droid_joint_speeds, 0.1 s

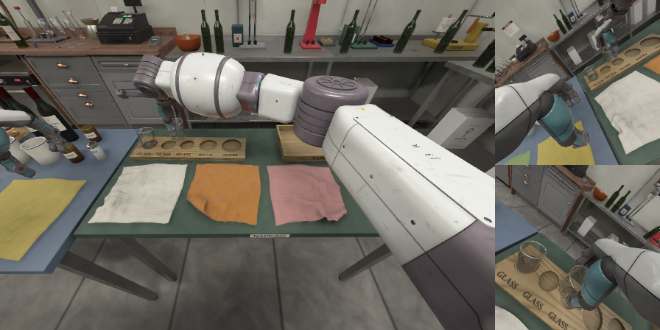R joints 117 -2 -88 70 52 -75 68, 838 290 934, -1 1 -100, 99 15 -1, 54, tips 23 18 153, 34 92 154, 9 92 154. L joints 114 101 -76 123 80 -61 26, 564 530 1020, 0 0 -100, -100 0 0, 72, tips 22 -12 153, 34 -104 155, 9 -104 155. Torso joints 382. Base. Head 0 46. Camera 233 0 1333, 70 0 -72, 0 -100 0

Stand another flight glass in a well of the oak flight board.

[-0.08, -0.38, -0.03, -0.47, -0.03, 0.17, -0.12, 0.67, 0.000, 0.000, 0.000, 0.000, 0.000, 0.000, 0.000, 0.000, 0.000, -0.02, -0.01, -0.02, 0.00, -0.02, 0.02, 0.01, 0.40, 0.000, 0.000, 0.000, 0.000, 0.000, 0.000, 0.000, 0.000, 0.000, 0.011, 0.000, 0.000, 0.00, 0.00, 0.00]
